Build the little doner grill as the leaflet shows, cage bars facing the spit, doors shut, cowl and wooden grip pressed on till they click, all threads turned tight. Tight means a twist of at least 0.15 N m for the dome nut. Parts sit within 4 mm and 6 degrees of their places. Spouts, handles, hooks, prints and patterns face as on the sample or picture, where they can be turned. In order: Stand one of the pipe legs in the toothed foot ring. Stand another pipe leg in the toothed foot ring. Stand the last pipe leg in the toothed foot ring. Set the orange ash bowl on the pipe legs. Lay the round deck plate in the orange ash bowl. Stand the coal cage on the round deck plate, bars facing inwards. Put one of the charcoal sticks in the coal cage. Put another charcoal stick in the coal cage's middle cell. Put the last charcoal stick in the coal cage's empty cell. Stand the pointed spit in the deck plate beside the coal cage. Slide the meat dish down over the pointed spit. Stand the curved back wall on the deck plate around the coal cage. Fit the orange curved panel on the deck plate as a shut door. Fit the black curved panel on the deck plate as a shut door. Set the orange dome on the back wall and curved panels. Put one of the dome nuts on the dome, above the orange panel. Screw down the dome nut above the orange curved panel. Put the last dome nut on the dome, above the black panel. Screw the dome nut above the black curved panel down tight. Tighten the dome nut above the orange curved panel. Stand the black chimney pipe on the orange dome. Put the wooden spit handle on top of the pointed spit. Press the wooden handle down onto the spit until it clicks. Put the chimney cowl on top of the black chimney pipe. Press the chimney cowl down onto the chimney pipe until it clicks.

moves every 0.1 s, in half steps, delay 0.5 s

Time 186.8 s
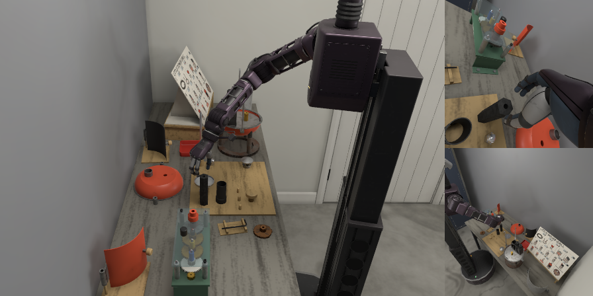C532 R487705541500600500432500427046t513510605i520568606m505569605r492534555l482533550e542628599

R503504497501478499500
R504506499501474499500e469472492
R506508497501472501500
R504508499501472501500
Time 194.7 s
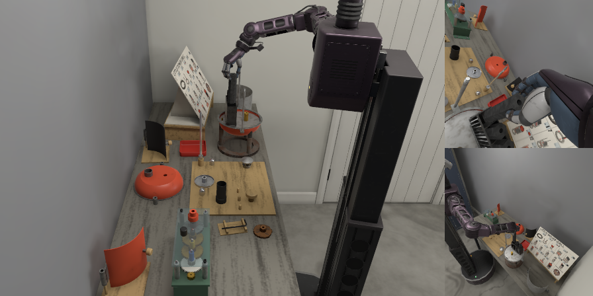C532 R515651639501600500413500450026t513518604i521556606m505557605r491536547l482535543e594588634

R500508497
R500508497
R500508497
R500508497
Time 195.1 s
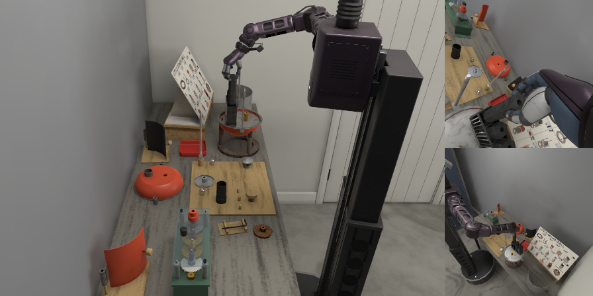C532 R515653639501600500414501450026t513518604i521556606m505557605r491536547l482535543e593588634

R501506496
hold
R500498497
hold
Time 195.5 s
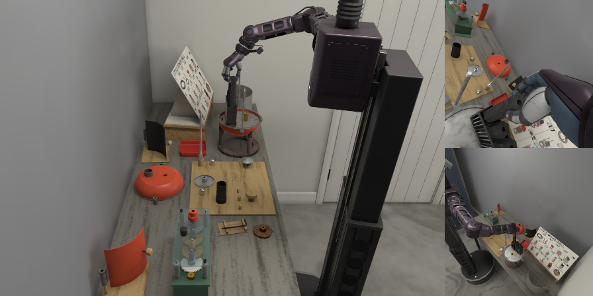C532 R515654640501600500414501450026t513518604i521556606m505557605r491536547l482535543e592589634

hold
R500516497501500501500
R500536497
R500552497501500501500
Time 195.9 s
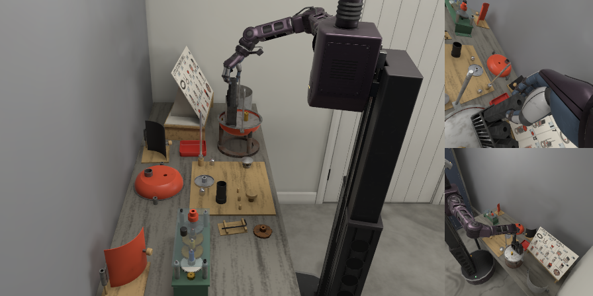C532 R515656639501600500414501450026t513518604i521556606m505557605r491536547l482535543e592589634

R500558497
R500560497501500501500e476516499
R501560499
R500548497
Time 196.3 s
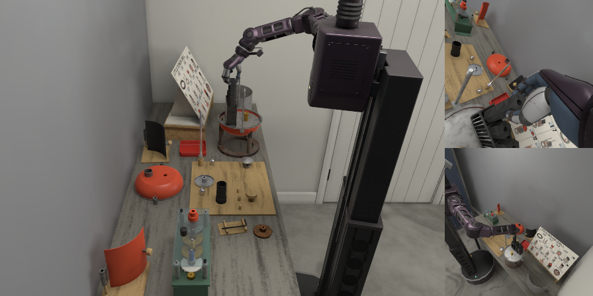C532 R515658639501600501414501450026t513518604i521556606m505557605r491536547l482535543e592590634

R503540497
R500528497
R500520497
R500510497501500501500
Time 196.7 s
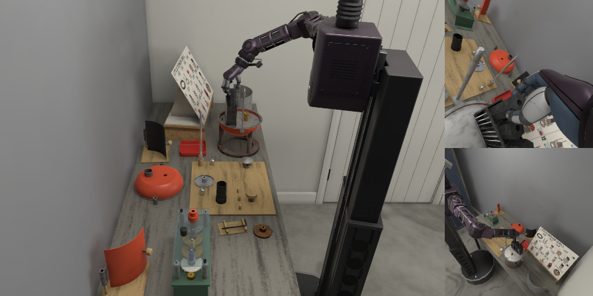C532 R514670640500600501414500450026t513518604i521556606m505557605r491536547l482535543e588593633

hold
hold
hold
Rt501508499i499496499m500498499
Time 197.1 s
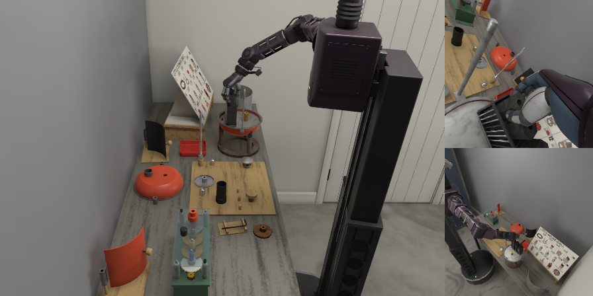C532 R514678640500600501414500450026t513518604i521556606m505557605r491536547l482535543e584597633

Rt501500500i500499500m500499500
Rt500498500i500502500m500502500
Rt500496500i500504500m500504500
Rt500493500i500511500m500509500r500500501l500500501
Rt500495500r500499505l500500503
Rt500498499i499506499r500499504l500499502
Rt500501500i499501500m500501500l501498504
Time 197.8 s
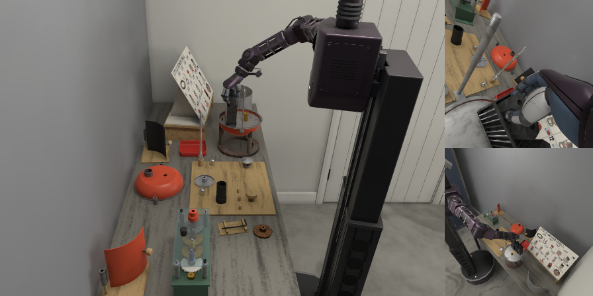C532 R514679640499600501414500450028t513517605i521557606m505558605r491536547l482535543e584597632

R500496497r500498503l500499503
hold
Rr500499503
Rl501500501
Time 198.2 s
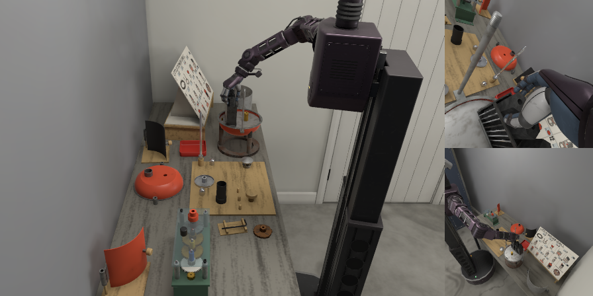C532 R515679640499600501414500450043t513511605i521567606m505566605r491535550l481535545e584597632

R500496497
Rr500501501
R500498497l500500501
hold
hold
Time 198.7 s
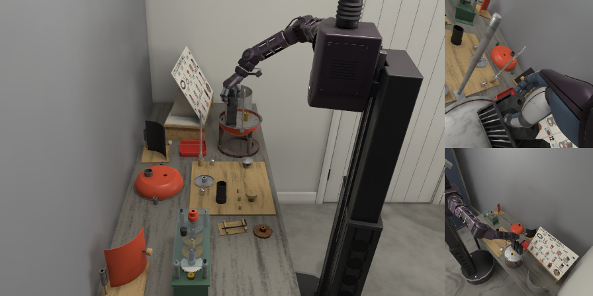C532 R515679640499600501414500450042t513512605i520567606m505567605r491533554l481534548e584597632

R500490497l500499501
R500478497
R499462496
R499450493500502500500
R499450490499512499500
R499460482497522494500
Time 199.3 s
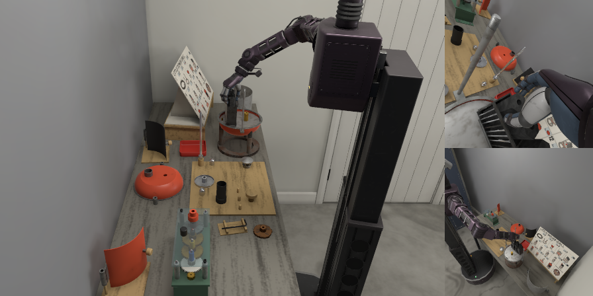C532 R514678640499600501414500450042t513512605i520567606m505567605r491534555l482534550e584597632

R494468466496532493500
R491472452496536493500
R489476438494538494500
R489482432492540494500
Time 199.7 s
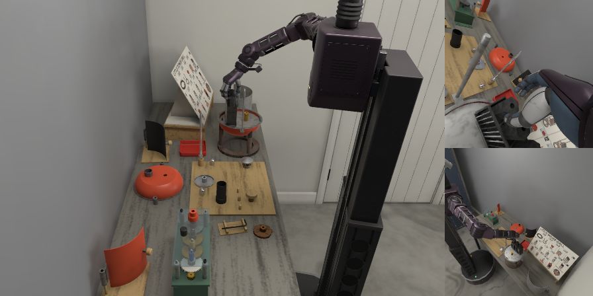C532 R514672639499600502413500450042t513512605i520567606m505567605r491534555l482533550e587594633

R487490431492540494500
R486498432492540494500
R483506435492540497500
R483512441490538499500
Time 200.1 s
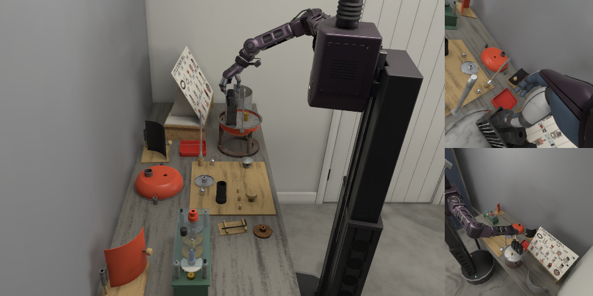C532 R513665634503600499405503468042t513512605i520567606m505567605r491534555l482533550e591590633

R481518448489538500500
R482526453487540501500
R483534460489540503500
R482538468490538504500e466522494
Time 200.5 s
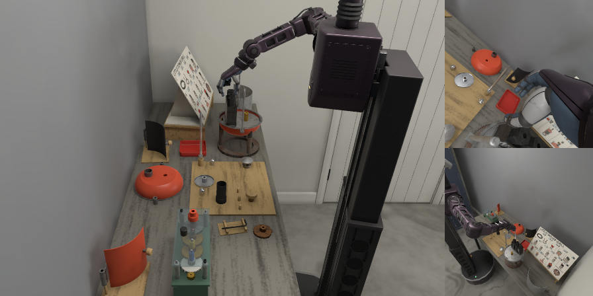C532 R511663620506600493400506494042t513512605i520567606m505567605r491534555l482533550e591590634

R482544473489538506500
R482548479489538509500
R483556483489538509500
R482558490489538509500
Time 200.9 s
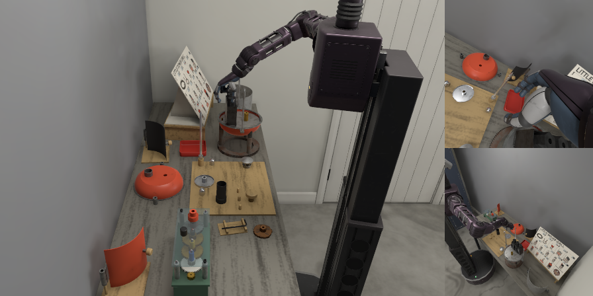C532 R507666609503599484402507520042t513512605i520567606m505567605r491534555l482533550e586593633

R482564496490538510500
R482570501492538511500
R479576507492538514500
R477580511493536516500
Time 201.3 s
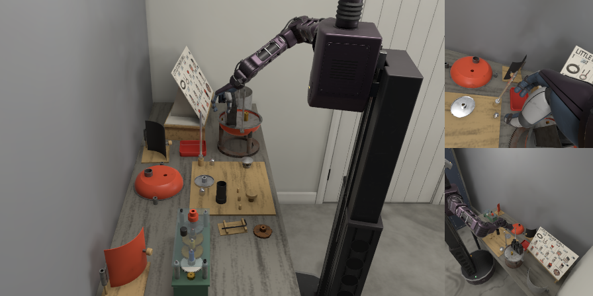C532 R503675604494597477411506545042t513512605i520567606m505567605r491534555l482533550e579599632

R479582516494534514500e480566463
R480576517496530513500e480560460
R482560513497522511500e483550463
R484540507500514508500
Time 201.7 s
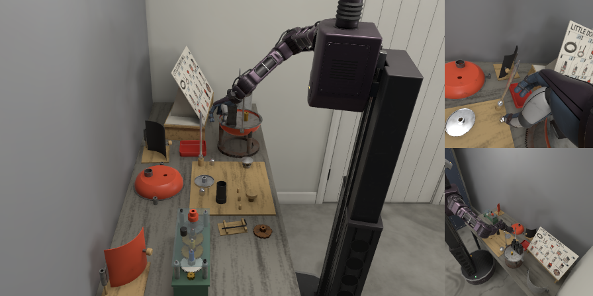C532 R499688603481594473425504566042t513512605i520567606m505566605r491534555l482533550e575610628

R490520501
hold
hold
hold
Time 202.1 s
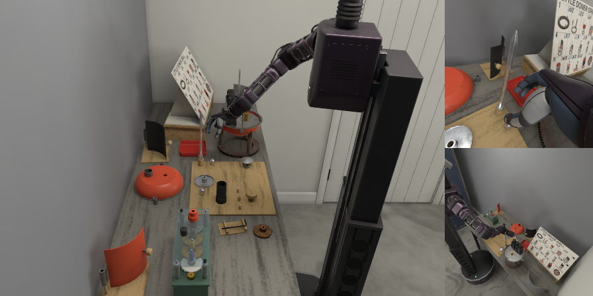C532 R494704606466591474442501582042t513512605i520567606m505566605r491534555l482533550e571623620

hold
R500488500501504496500t500505500i500494500m500495500
R499480501503510494500
R497482511504514490500t500505500i500494499m500495500
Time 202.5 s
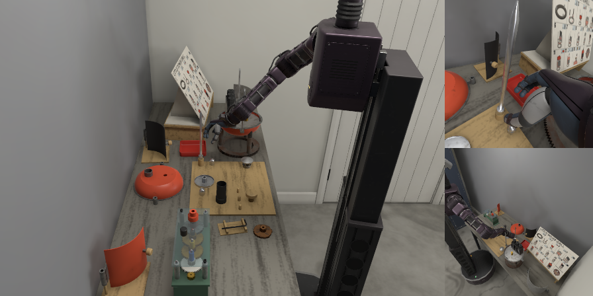C532 R492710607461589476447500585042t513512605i520567606m505566605r491534555l482533550e569628616

R496492518504512490500t500504500i500496499m500496500
R494506520501502499500t500504499i500496499m500498499l501500499
R496516513497490506500t499502500i500499500m500498500l501500500
R494516503496486510500t500504499i500499500m500498500l500500499
R492508494496490507500t500499500i500501500m500501500l500501500
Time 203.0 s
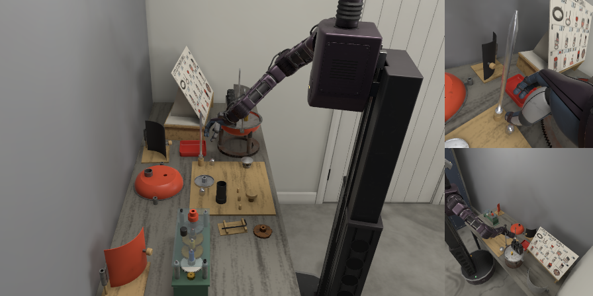C532 R492708608463590479451500587033t513516605i520562606m505562605r491534555l482533550e568627617

R493504493499494504500t500499500m500500501l500501500
Rl500500501
Rm500499500l500499500
hold
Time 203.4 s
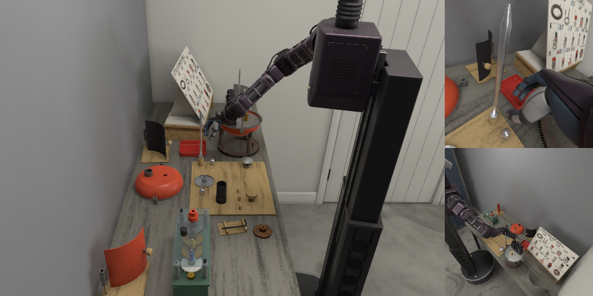C532 R490709612463591479450500587026t513520604i520558605m505559605r491534555l482533550e567627617

hold
hold
hold
R501498499
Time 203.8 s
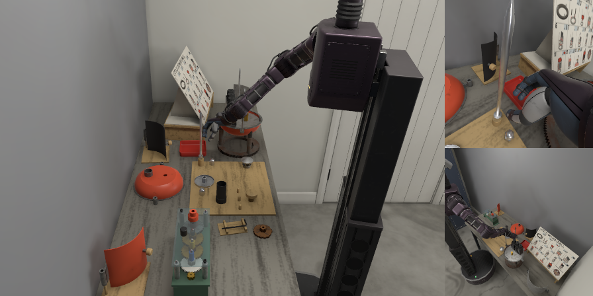C532 R489710611462589476447500585026t513520604i520559605m505558605r491534555l482532550e568628616

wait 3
R487502490499500501500
R473502482
R467502476
R472502480
R483500486
hold
R500498497
hold
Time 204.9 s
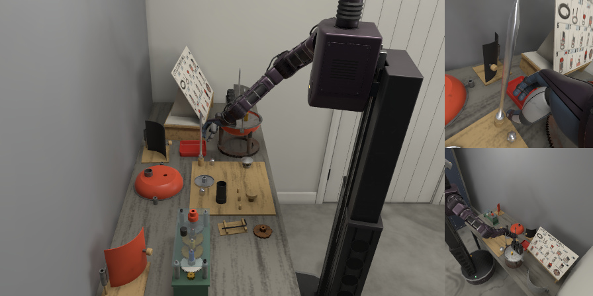C532 R487710610461589475447500585026t513520604i520559605m505558605r491534555l482532550e566629615

hold
Rt500504500i500497500m500495500
hold
Rt500504500i500496500m500495500
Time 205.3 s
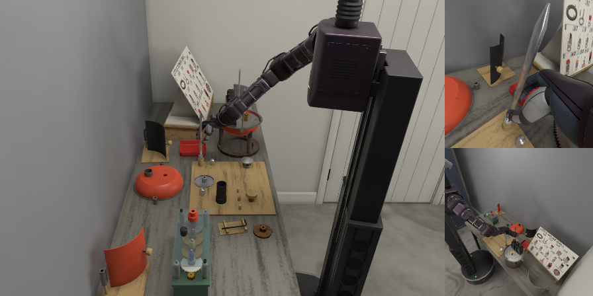C532 R483711607461589476447500585026t513520604i520559605m505558605r491534555l482532550e563630612

Rt500504500i500497500m500495500
Ri500497500m500495500
Rt500504500i500496500m500495500
Rt500504500m500495500
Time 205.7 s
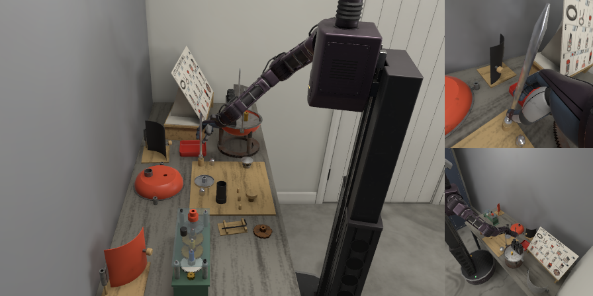C532 R483711607461589476447500585022t513522604i520557605m505556605r491534555l482532550e563630612

Rt500504500i500496500m500495500
Rt500504500i500496500m500495500
Rt499499500i500496500m500499500
Ri500496500m500500499
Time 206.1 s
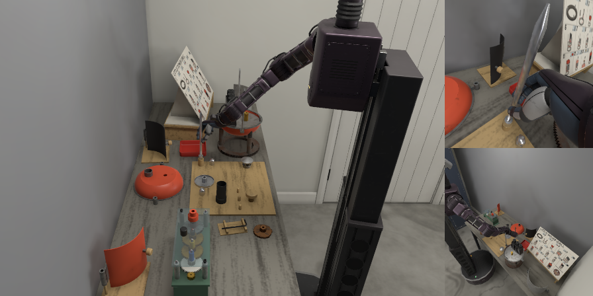C532 R483711607461589476447500585013t513526604i520553605m505549605r491534555l482532550e563630612

Ri500496500
Ri500495500
Rt501506498i499499499m500497499
Rt501509498i499499499m500496499r500500498l501501498
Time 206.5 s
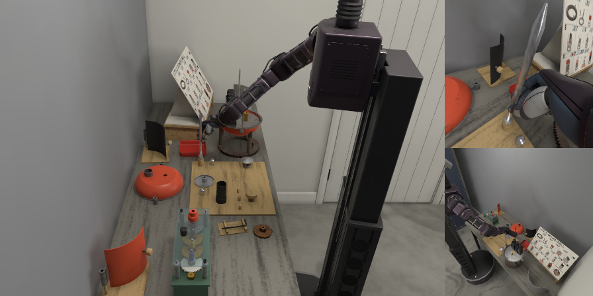C532 R483711607461589476447500585006t513529605i520549605m506545606r491534555l482532550e563630612

Rt501507498i499500499m500497499
Ri499498499r500500497l501500498
Rm499496498l500500498
Rr500500498l500500498
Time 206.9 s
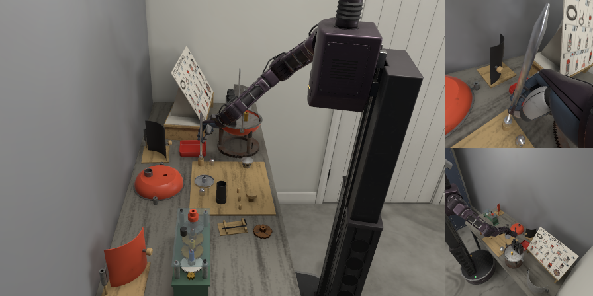C532 R483711607461589476447500585006t512527605i520545606m505545605r491534555l482532550e563630612

Rr500500498
hold
Rr500501498l500501499
hold
hold
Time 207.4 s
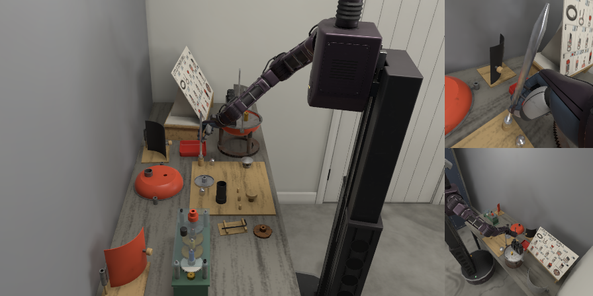C532 R483711607461589476447500585004t513529604i519546605m506545605r492534552l482533547e563630612

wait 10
R501486499e499488510
R501472499e499478518
R501456499i500498499m500495497r500501499l500500499
R501448499t500506499m500495498
R501454499
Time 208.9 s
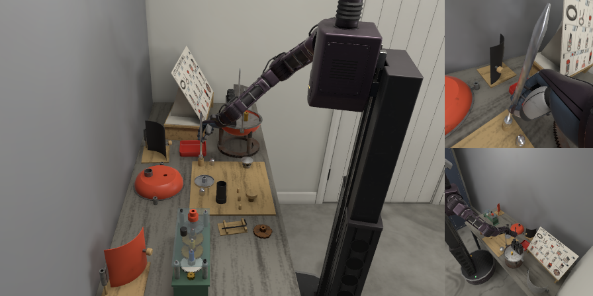C532 R483711607461589476447500585004t512529604i519546605m505545605r492535550l482534545e563630612

R500466497t501508498m499495497
R500480497t501509497i500497499m499494497r500500499
Rr500501499l500501499
Ri499495499
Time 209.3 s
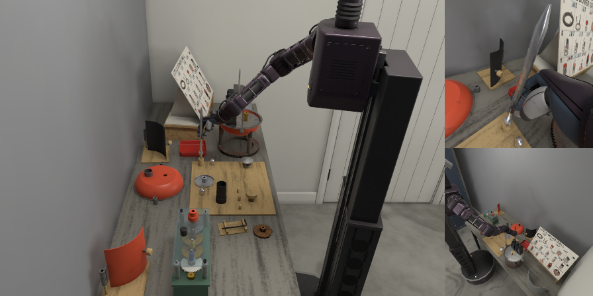C532 R483705607461589476447500585004t512529604i520546605m505545605r492535549l482534545e563627615

Ri498494498m500499500r500501499
hold
R501488499t502506499i498492497m500501501
R501470499
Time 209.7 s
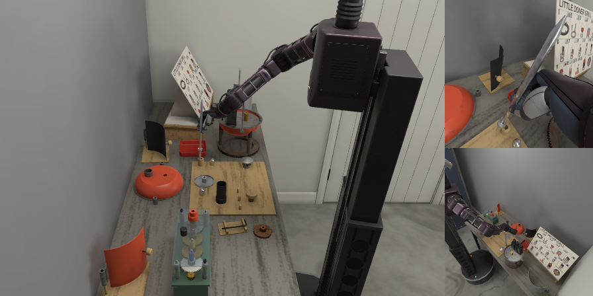C532 R483699607461589476447500585002t512530604i520547605m505542604r492535548l482534544e564623618

R506446500501502499500
R511422500
R521404504501502499500
R534396508503502497500e534434540
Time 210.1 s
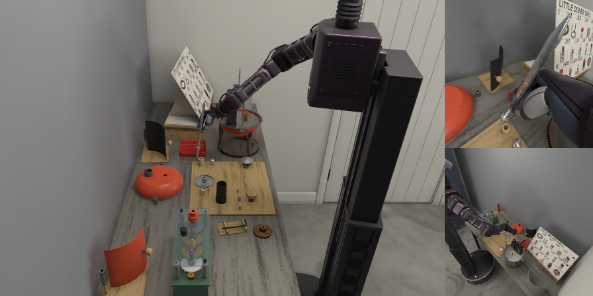C532 R483699607461589476447500585000t511531604i520547606m505539603r492537547l481535543e564623618

R550398515504504496500
R561404524504504496500
R571416531506504494500t503508498i498492497
R578426541506504494500
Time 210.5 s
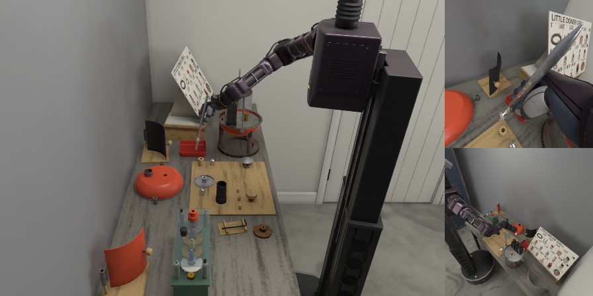C532 R484687608462589477448500585000t511531604i520547605m505540604r492537547l481535543e567618622

R582436548506504494500
R581442555506504494500
R579448562507502496500
R577454568507502496500
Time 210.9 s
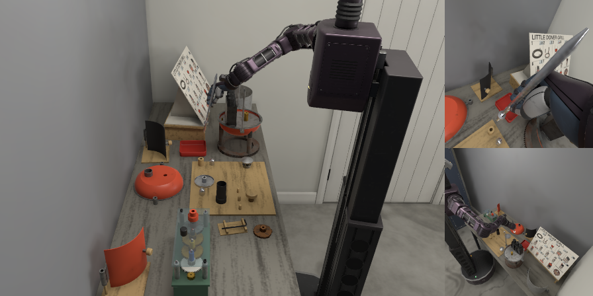C532 R494668612463591480450499587000t511531604i520547605m505540604r492537547l481535543e576605630

R574462573510502496500
R571468579510500496500
R564486580511500497500
R554508579511500497500
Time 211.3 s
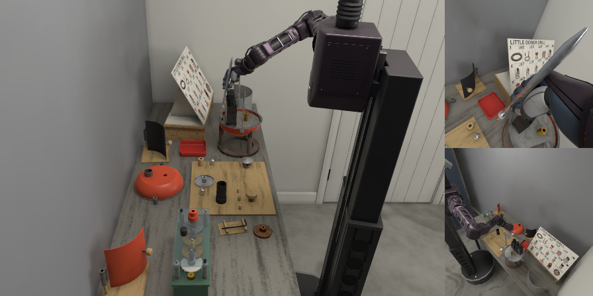C532 R511655623466593485453497588000t511532604i520547606m505540604r492537547l481535543e592592633

R541536566513498499500
R524560544513498499500
R511566523510500499500t504507498i498491497
R503554508507500499500
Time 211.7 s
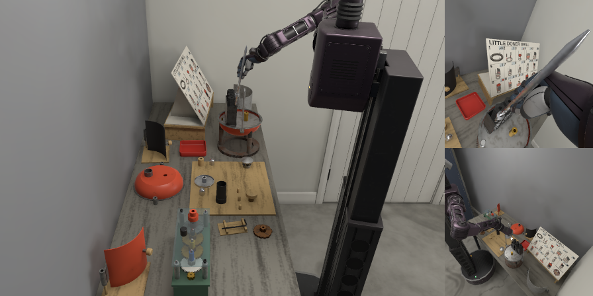C532 R526648638469595491453493588000t511532604i520547606m505540604r492537547l481535543e609580631

R501532501
R500512497
Rm501501501
hold
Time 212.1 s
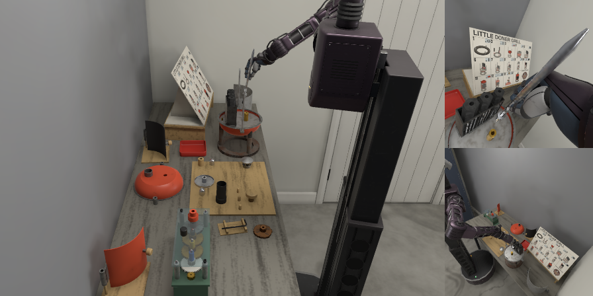C532 R533657651470595499452486587000t511532604i520547606m505540604r492537547l481535543e613577630

hold
hold
hold
R497498497
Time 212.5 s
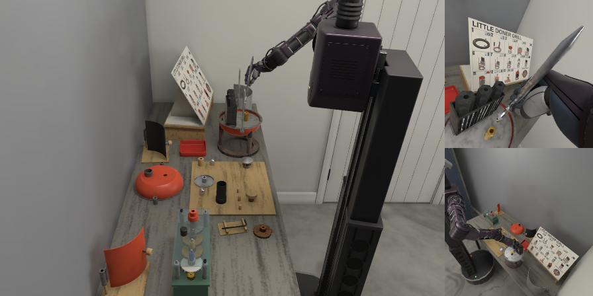C532 R534663652470595501452484586000t512531605i520547606m505540604r492537547l481535543e609581631

hold
hold
Rt502508497i498492497m500502501
hold
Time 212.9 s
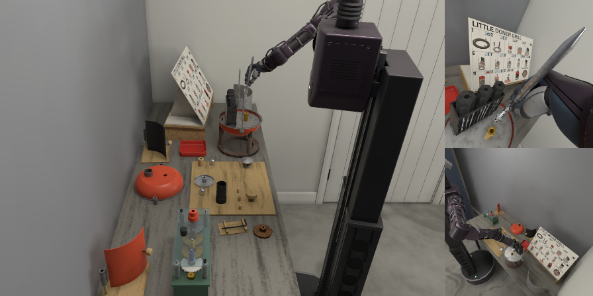C532 R534663652470595501452484586000t513531605i520547606m505540604r492537547l481535543e609581631

hold
R500498497497500497500
R500496497494500494500
R500496500491498492500
R500496500490498493500
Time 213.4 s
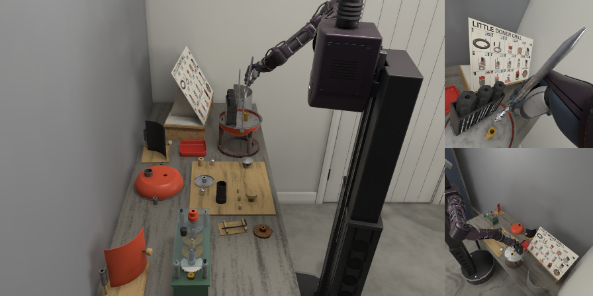C532 R533663652470595501452484586000t513531605i520547606m505540604r492537547l481535543e609581631

R499496499490498493500
R500496497490498493500
R500498497491498492500
R499496499493500493500
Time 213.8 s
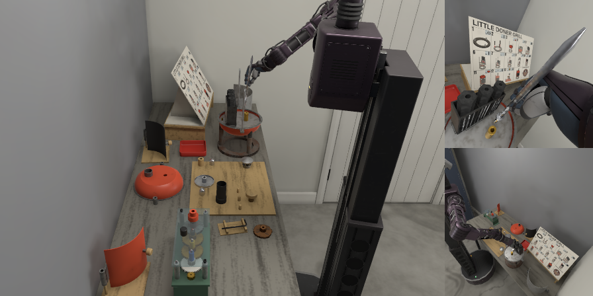C532 R533663652472596499452487587000t513531604i520547606m505540604r492537547l481535543e609581631

R499498499494500497500
R500498497
hold
hold
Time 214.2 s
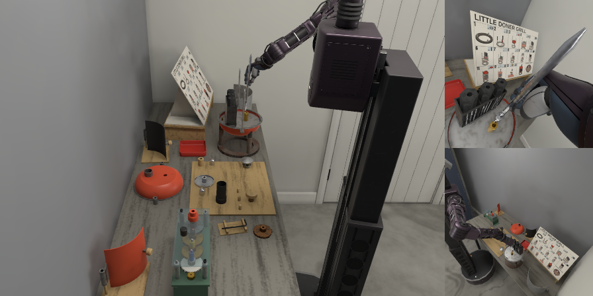C532 R534663652477597491450496586000t513531604i520548606m505540604r492537547l481535543e609580631

hold
hold
hold
R499500496503500500500
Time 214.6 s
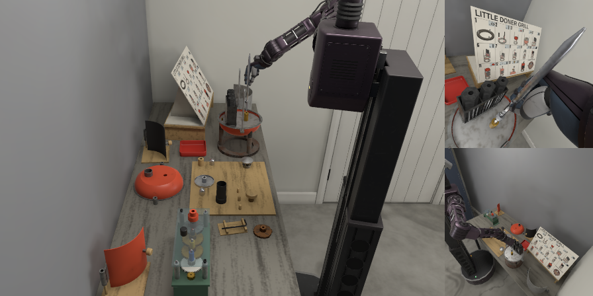C532 R534663652480597487450501586000t513531604i520548606m505540604r492537547l481535543e609580631

R499504496
R499506496503500500500
R497508497503500500500
R499510499
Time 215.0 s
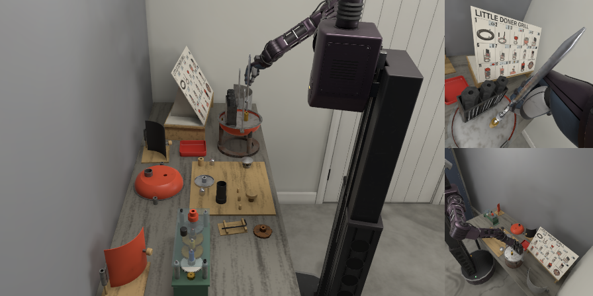C532 R534663652480597487450501586000t513531604i520548606m505540604r492537547l481535543e609580631

R500510497
R500510497
R500508497
hold
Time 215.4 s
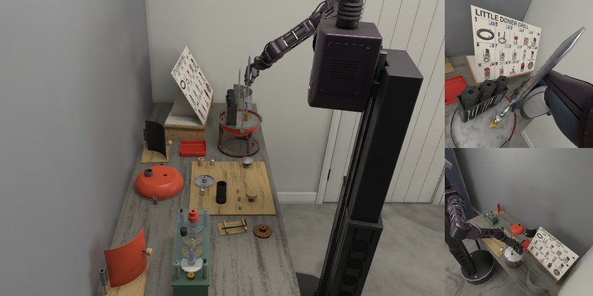C532 R534663651480597489450499586000t513531604i520548606m505540604r492537547l481535543e608581631

R500500497
hold
Rt501507498m500503502
hold
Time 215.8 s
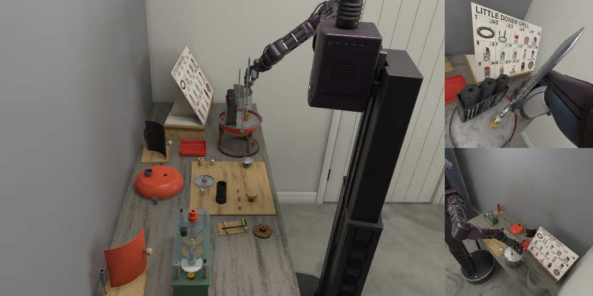C532 R533666652480597490450499586000t513531604i520548606m505540604r492537547l481535543e607582632

R500506497
R500522497
R500532497
R500530497
